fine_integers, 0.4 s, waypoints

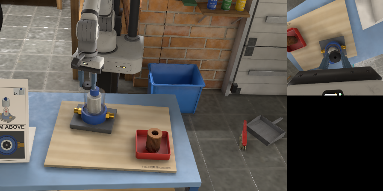R 634 20 216, 1 0 -100, -19 -98 0, 36. Base. Camera 1703 205 972, -81 2 -59, -4 99 10
63374,2010,21617,-31250,2995,-110,3591,0,0,0

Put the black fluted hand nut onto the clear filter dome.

60295,4197,22032,-31276,2422,-6,80,2,0,0
